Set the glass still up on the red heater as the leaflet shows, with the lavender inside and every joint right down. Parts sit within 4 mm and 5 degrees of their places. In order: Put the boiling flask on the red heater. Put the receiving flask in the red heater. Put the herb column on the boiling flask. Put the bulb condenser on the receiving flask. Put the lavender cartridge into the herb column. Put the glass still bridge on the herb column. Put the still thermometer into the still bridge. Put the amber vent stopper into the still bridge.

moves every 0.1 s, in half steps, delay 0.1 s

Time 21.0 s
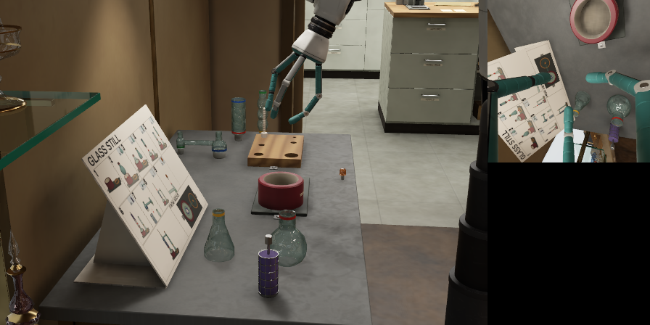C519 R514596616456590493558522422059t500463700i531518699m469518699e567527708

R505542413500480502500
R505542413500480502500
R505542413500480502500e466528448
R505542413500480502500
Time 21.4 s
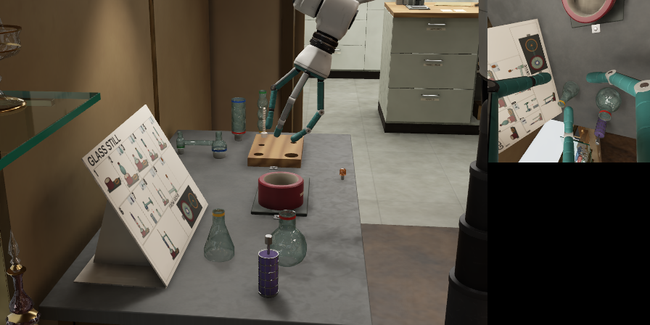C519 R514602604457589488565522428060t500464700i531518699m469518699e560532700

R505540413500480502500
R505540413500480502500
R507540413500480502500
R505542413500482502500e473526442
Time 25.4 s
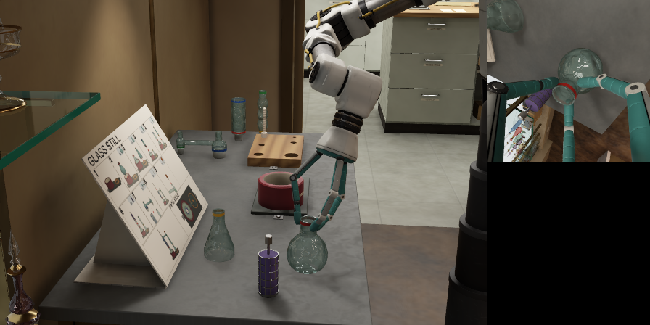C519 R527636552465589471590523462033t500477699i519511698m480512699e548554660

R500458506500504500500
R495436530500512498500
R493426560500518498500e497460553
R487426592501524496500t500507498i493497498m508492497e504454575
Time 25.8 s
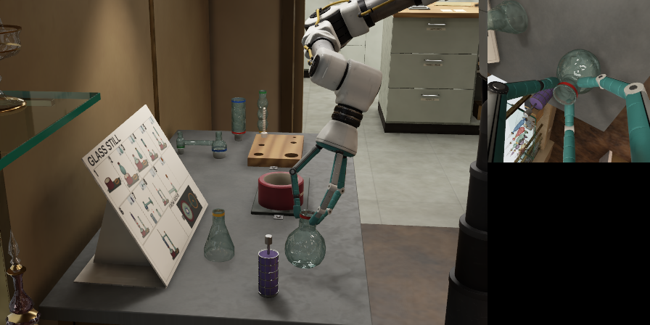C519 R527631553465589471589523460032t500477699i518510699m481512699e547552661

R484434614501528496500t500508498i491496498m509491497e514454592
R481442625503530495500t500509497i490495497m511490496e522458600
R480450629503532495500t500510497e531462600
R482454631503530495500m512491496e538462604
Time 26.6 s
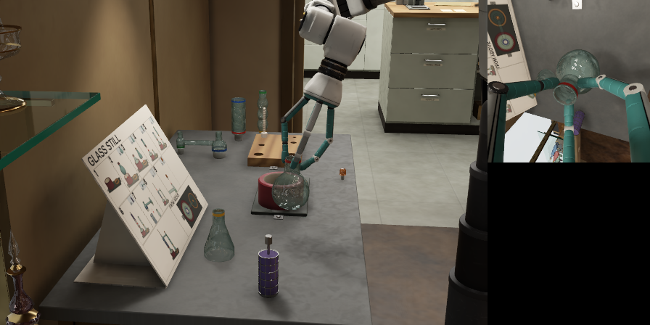C519 R521615591462591484574519435031t500478699i517511699m481512699e555539690

R488478637503530495500e571466596
R488484637503530495500e574466591
R491490636501530494500e582472586
R492498630501530496500e582476578
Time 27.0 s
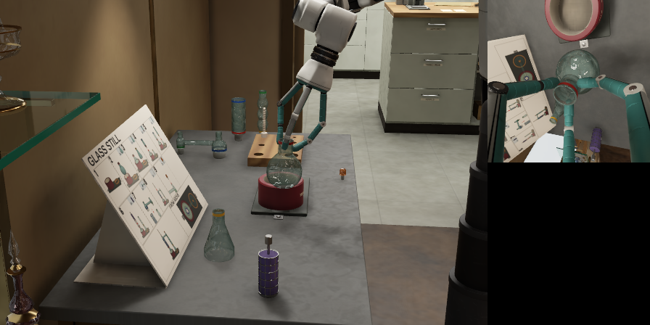C519 R518611613462592491563519424031t500478699i517511699m481512699e565534705

R495508618503528497500m511489496e574480566
R497520588503522497500
R499526555
R500522527502508499500
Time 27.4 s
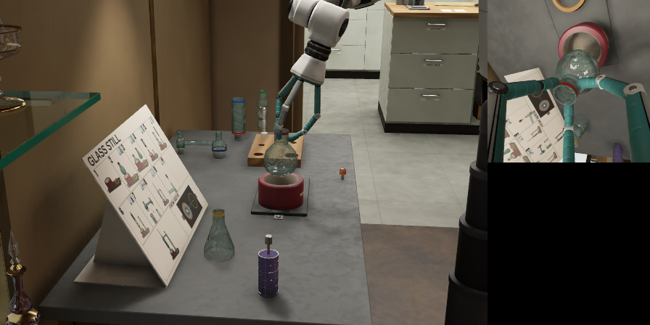C519 R517612633463593497551518416031t500478699i517510699m480511699e576531715

hold
hold
hold
hold
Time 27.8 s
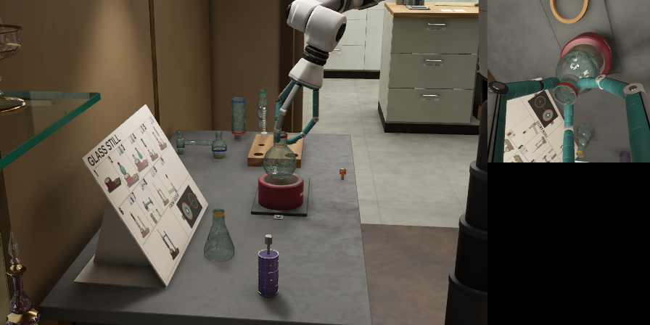C519 R517615636464593499548518414031t500478699i517510699m480511699e578531716

R505512497500500500500
R505526497499500498500
R507538496
R505542495
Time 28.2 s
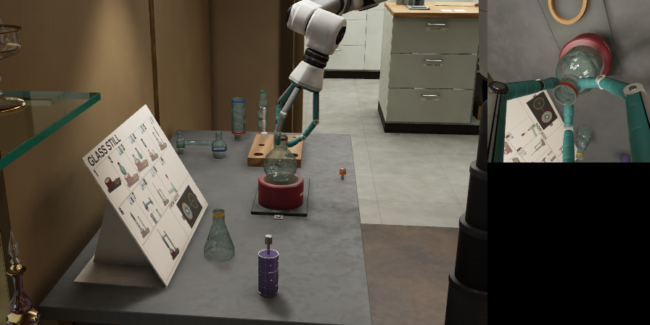C519 R517617636464593499548518414031t500478699i517510699m480511699e578532716

R505544495
R502542499
R502536499
R502528499
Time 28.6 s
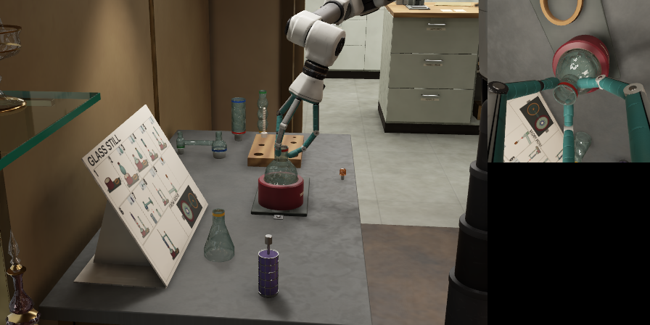C519 R517625636465594499549517414031t500478699i517510699m480511699e578535715

R502516499
hold
hold
hold
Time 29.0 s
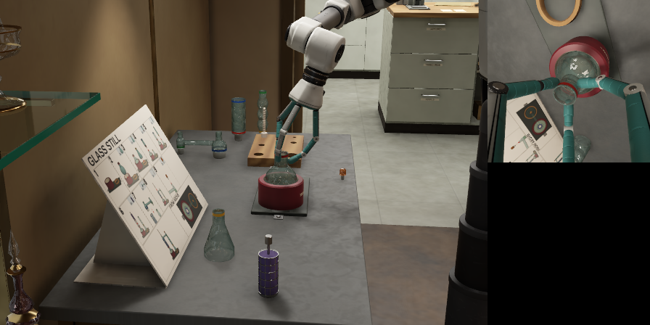C519 R517628636465594499549517414031t500478699i517510699m480511699e578537715

Rt500507498i493496497m509492497
Rt500502499i498499499m503497499
Rt500499500i501500500m499500500
Rt500499500i501501500m499501500
Rt500499500i502501500m498501500
Rt500498500i502501500m498501500
hold
Ri503502500
R503496497t500497500i505503500m498501500
R503482497t500494501i507504501m496503501
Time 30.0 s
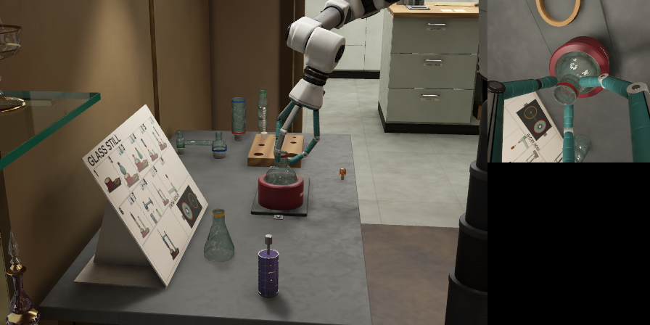C519 R518628636465594499549517414039t500474699i521513699m477513699e578537715

R502464490500498500500e499482506
R502454467500494502500m497502500e484482496
R501454438499490504500i501500500
R497460403499484506500
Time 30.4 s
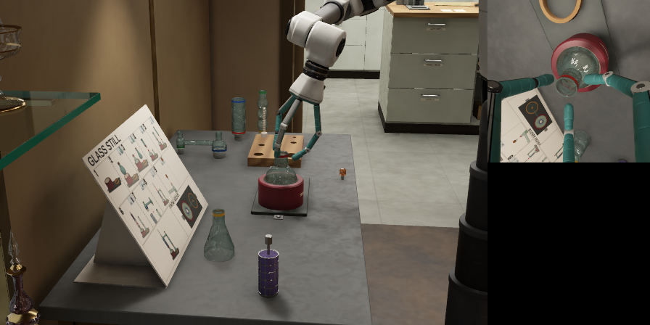C519 R518623634465594498550517415050t500468700i527516700m473516699e578535715

R493468379500482508500
R478480365500480508500e422518423
R463490361500478510500
R445500365498478510500
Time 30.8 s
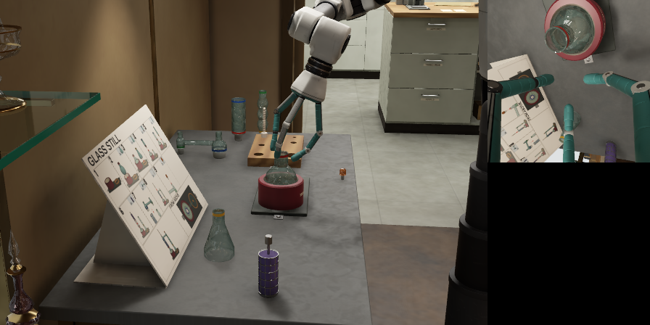C519 R515619616462592494557519420051t500468700i527516699m472516699e568537706

R433508370498478510500
R424514376498478510500e442520409
R419518379498478510500e447516408
R414520382498476510500
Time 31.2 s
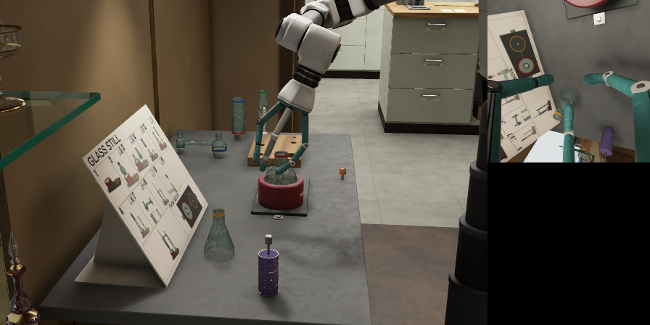C519 R504620596458590489565521427051t500468700i527516699m472516699e556541691

R412520383498476510500
R412520389498478510500
R418520397498480510500
R432516417498484510500
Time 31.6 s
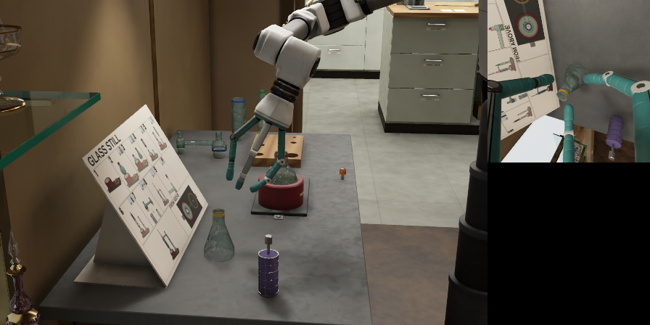C519 R492623580457589483572523434051t500468700i527516699m472516699e549543676

R448512437498488508500
R468506461
hold
R496500493500498502500
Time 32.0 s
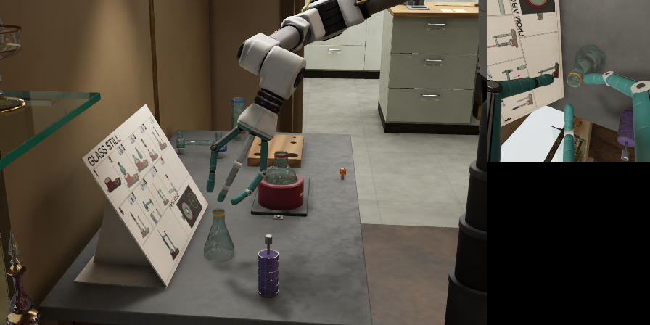C519 R482626568455587479576525440051t500468700i527516699m472516699e545545665

hold
hold
hold
R501512496
R501526494498500501500t500503500i498499500m502499500e503510497
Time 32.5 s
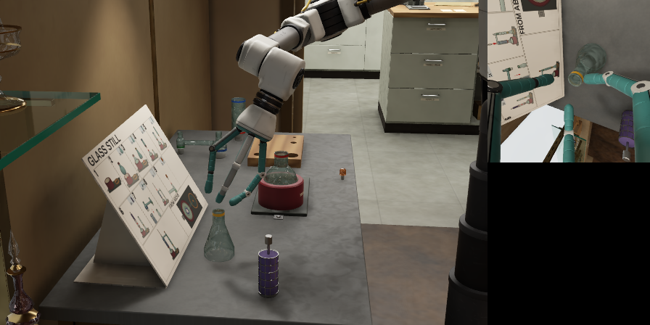C519 R481626567454586479576525440051t500468700i527516699m472516699e545546665

R501544494t500505500i496498500m504498500
R500550494t500505500
R499548496t500504500i496498500m504498500
R501538496t500503499i496498499m503498499
